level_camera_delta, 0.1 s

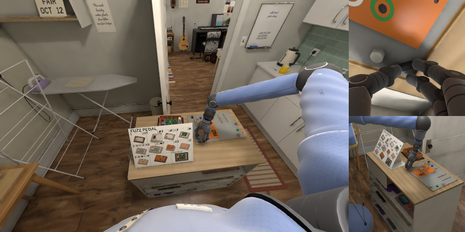R 205 831 520, -16 96 -22, 55 -10 -83, 12, tips 0 -21 177, 15 19 178, -15 9 177. Base. Camera 862, 0 73 68, 100 0 0

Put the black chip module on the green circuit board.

R499466501501501500488t500503499i500495498m500500500 B500500500
